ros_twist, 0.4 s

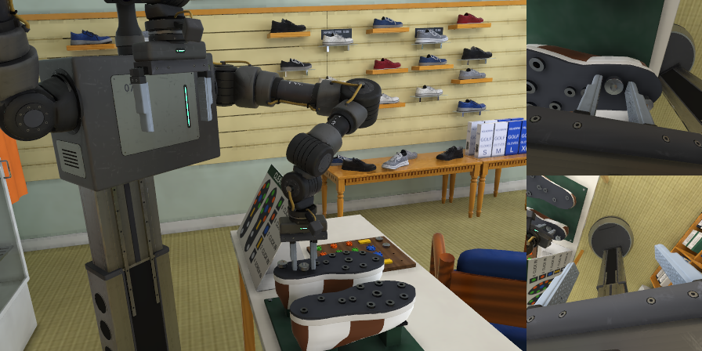R 366 -125 1355, 0 0 -100, 0 -100 0, 110. L 386 189 952, 0 0 -100, -74 -67 0, 34. Base. Camera 908 -529 1442, -64 72 -28, 76 65 -5

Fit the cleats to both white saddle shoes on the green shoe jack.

right_twist: {linear: {x: 0.000, y: 0.000, z: 0.000}, angular: {x: 0.00, y: 0.00, z: 0.00}}
right_gripper: {position: 0.110}
left_twist: {linear: {x: -0.002, y: 0.000, z: -0.001}, angular: {x: 0.00, y: 0.00, z: 0.22}}
left_gripper: {position: 0.034}
cmd_vel: {linear: {x: 0.000, y: 0.000}, angular: {z: 0.000}}
